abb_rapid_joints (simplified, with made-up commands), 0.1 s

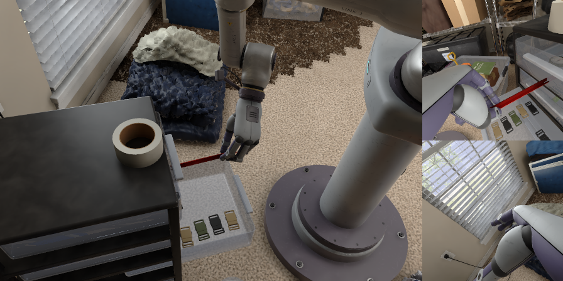R joints -7 55 132 6 -69 63, 563 -117 788, 57 72 -40, 72 -67 -20, 106, tips 16 -12 136, 28 115 137, 5 116 138, -18 116 134. L joints 1 81 97 98 -64 34, 384 279 548, 28 24 -93, 58 -82 -4, 5, tips 17 -39 136, 23 -63 137, 5 -60 137, -11 -28 71. Camera 206 824 1244, 25 -61 -75, -91 -42 5
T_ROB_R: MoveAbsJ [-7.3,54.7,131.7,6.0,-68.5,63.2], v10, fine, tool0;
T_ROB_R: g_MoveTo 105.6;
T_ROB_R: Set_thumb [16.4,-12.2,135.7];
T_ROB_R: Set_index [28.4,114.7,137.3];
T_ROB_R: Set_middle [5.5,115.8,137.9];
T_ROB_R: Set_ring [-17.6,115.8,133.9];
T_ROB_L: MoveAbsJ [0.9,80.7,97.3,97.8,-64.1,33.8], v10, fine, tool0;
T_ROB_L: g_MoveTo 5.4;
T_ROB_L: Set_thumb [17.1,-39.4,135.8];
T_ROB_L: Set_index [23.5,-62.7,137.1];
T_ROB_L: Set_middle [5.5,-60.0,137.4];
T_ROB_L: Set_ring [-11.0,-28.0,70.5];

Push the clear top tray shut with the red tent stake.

T_ROB_L: MoveAbsJ [1.2,80.6,96.9,97.7,-64.2,33.4], v30, fine, tool0;
T_ROB_L: g_MoveTo 0.0;
T_ROB_L: Set_thumb [19.5,-72.4,120.7];
T_ROB_L: Set_index [22.5,-45.7,129.5];
T_ROB_L: Set_middle [5.5,-43.1,127.6];
T_ROB_L: Set_ring [-10.9,-28.0,70.4];
